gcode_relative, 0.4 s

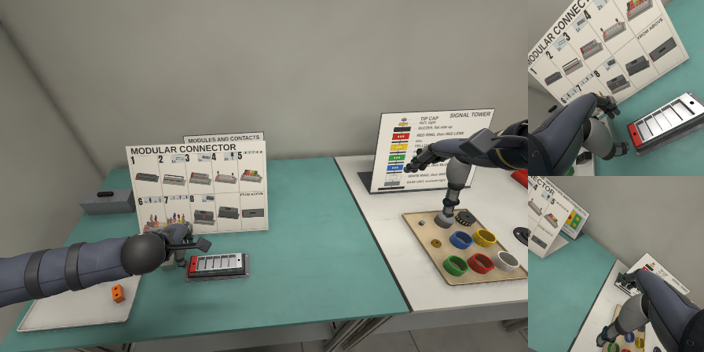R 408 -364 337, 0 0 -100, 100 0 0, 96, tips 15 -12 123, 21 106 124, 4 106 125, -13 107 122, -28 104 102. L 460 174 84, 0 -1 -100, -100 -2 0, 51, tips 15 -14 125, 24 -80 126, 6 -80 125, -10 -41 61, -22 -40 55. Base. Head -6 43. Camera 133 -8 655, 73 -8 -68, -10 -99 0

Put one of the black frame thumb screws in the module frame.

T2 G91 G1 X10.0 Y56.5 Z-9.7 A-0.1 B0.1 C1.8 S51.3
T2 M100 (ring) 0.1 0.2 1.9
T2 M100 (little) -0.5 -0.5 3.4
